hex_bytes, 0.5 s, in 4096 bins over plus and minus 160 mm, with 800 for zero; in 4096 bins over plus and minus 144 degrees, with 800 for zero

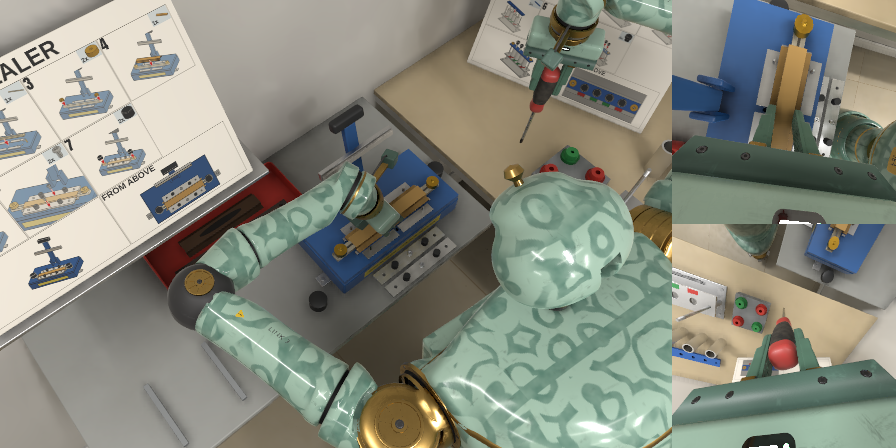R 366 810 731, 0 100 0, -95 0 30, 29. L 101 1019 590, 36 89 29, 64 -1 -77, 24. Base. Camera 1096, 1 87 49, 100 -1 0

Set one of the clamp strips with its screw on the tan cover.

800800800800800800FEF7E37FB8377FE7EE7FFFFF800800800
